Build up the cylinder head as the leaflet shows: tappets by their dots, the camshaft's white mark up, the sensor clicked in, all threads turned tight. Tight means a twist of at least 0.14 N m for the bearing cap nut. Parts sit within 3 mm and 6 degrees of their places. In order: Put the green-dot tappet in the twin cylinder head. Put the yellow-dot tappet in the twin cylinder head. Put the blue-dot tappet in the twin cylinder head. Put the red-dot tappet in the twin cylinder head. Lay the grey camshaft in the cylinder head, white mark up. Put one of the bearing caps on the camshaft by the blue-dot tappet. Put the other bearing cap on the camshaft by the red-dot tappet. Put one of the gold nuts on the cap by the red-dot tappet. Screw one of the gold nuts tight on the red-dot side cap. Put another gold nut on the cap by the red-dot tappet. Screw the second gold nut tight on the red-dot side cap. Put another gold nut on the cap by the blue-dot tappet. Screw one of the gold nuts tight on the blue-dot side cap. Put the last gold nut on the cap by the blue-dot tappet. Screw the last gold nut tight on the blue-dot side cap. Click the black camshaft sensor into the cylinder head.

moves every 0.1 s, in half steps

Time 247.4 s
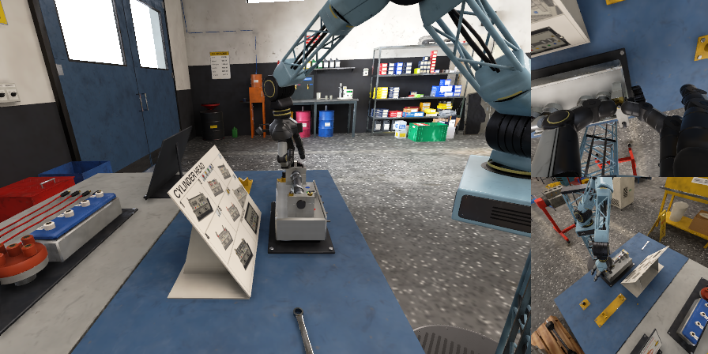C519 R518573490512599503540493592006t500483658i530606671m500513661r470606670e573447410

R502502499513600503500
R502502499513600503500
R502502499511600501500e472544456
R500502500513598503500
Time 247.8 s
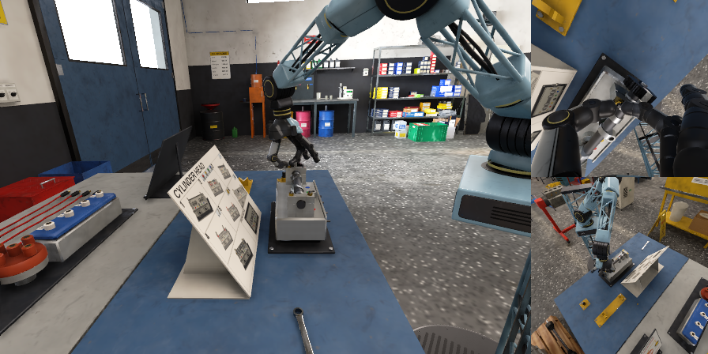C519 R518573490512599503590488542006t500484658i530606671m500513661r470606670e567454401

R500502500513598503500
R500502500513598503500e474548462
R500502500510598502500
R499502498510596502500
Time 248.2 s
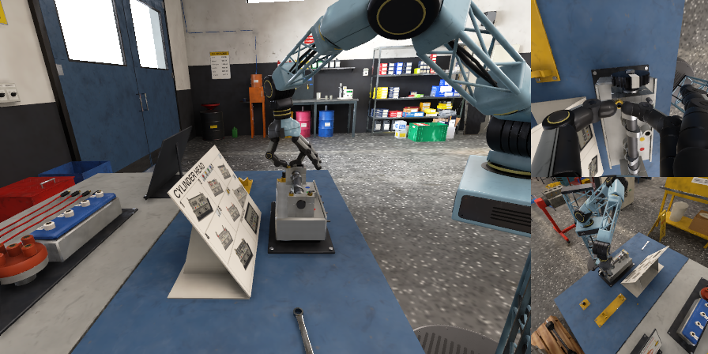C519 R518572489512599503596489473006t500484658i530606671m500513661r470606670e563464393

R500502500510596502500e475552469
R500502500511596501500
R500502500508576501500
R500502500506538501500
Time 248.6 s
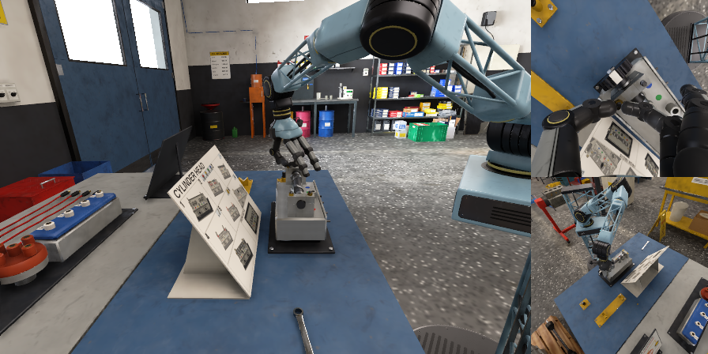C519 R517573489512599503565494424006t500484658i530606671m500513661r470606670e558473387

hold
R500502500500500500500
hold
R501498502500498500500t500501499m500498499
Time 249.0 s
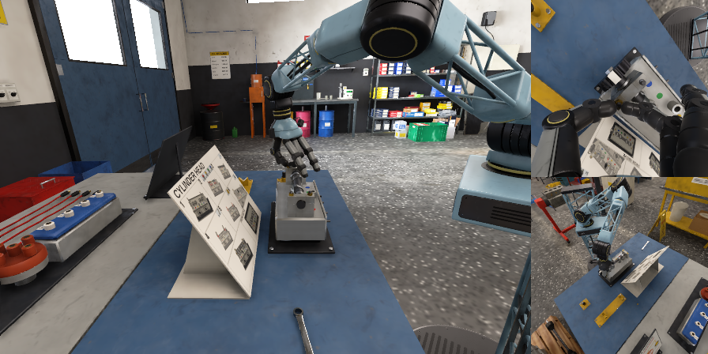C519 R517573489512599503564495423006t500484658i530606671m500512660r470606670e558474387

R501492502500492500500t500499500m500499500
R501490502496472498500m500501500
R501492502493440498500
R501498502490414498500t500497500i500506496m500504500r500506496e519460523
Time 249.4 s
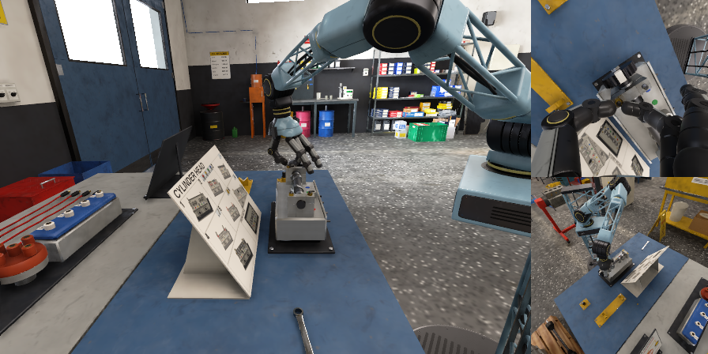C519 R517571490512599503583492444007t500483658i530606671m500513661r470606670e560470389

R501498502487404497500t500497500i500512492m500505500r500512492
R500498500487404497500i500515490r500515490
R500498500489406499500i500512491r500512491
R501500502490404498500i500508494r500508494e522458531
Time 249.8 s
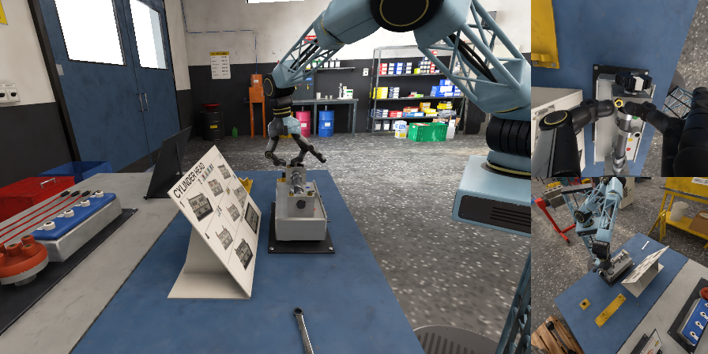C519 R518571490512599503599488510014t500480657i530621660m500518661r470621660e564460395

R501500502490402498500
R498500501487402497500i500502498r500503498
R500498500487402497500i500501499e524460540
R501498502487402497500i500503497
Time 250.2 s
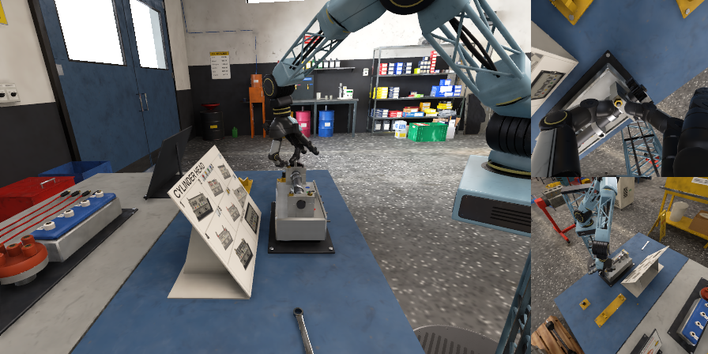C519 R518571490512599503568489573014t500480657i530622659m500518661r470623658e569452403

R500500500487402497500r500501499
R500498503489402499500r500502498
R501498502489400499500e526470538
R499500498487398497500
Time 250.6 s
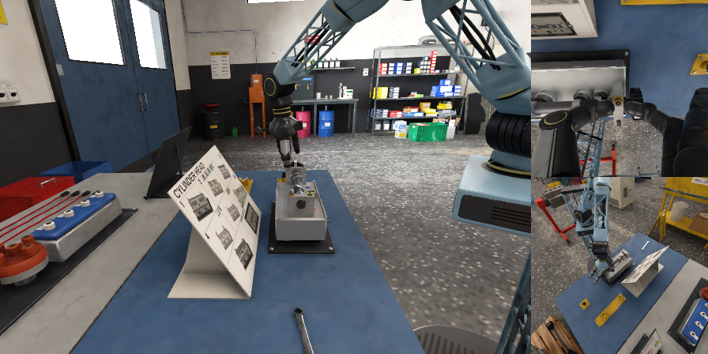C519 R518571490512599503504497600014t500480657i530622659m500518661r470623659e574445412

R499502498489398496500r500503497
R498504501487400497500
R501508502489406499500
R498506501492438499500
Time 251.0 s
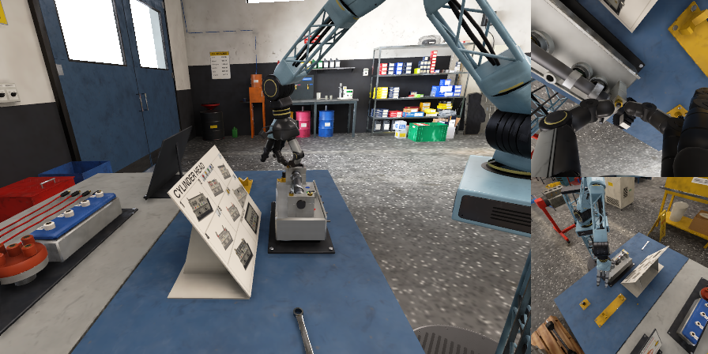C519 R517573490512599503439505579014t500480657i530622659m500518661r470623659e579440421

R500502500497474500500
hold
hold
Rt500501500i500502498m500498499r500502498
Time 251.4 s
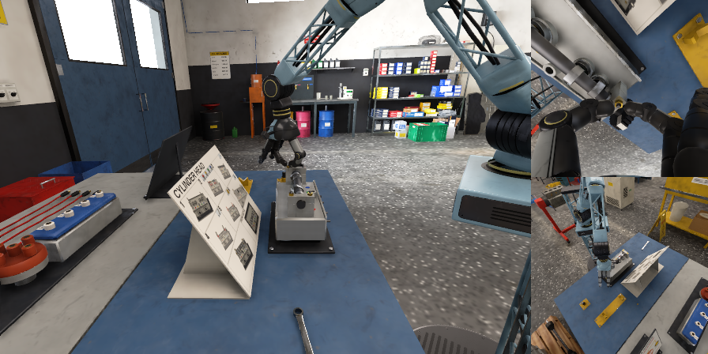C519 R517573490512599503436505576014t500480657i530622659m500518661r470623659e580439422

Rt500505500m500494499
hold
Ri500503497m500495500
Rt500501500m500495500
Rm500498499
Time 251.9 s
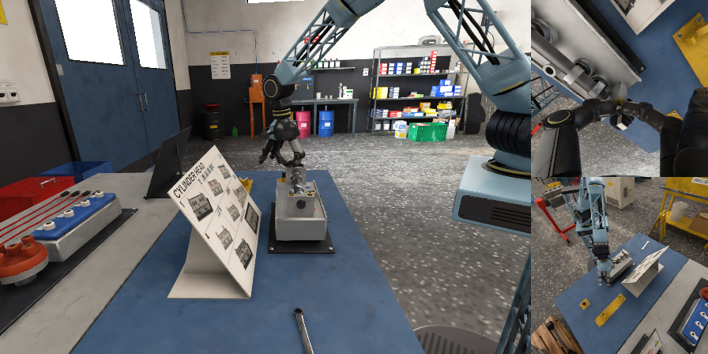C519 R517572490512599503436505577006t500483658i530621660m500512661r470622660e580439422

Rt500506496i500501499m500489493r500500499
Rt500511493i500497502m500482488r500497503
Rt500514491i500494505m500478485r500493505
Ri500493505r500493505
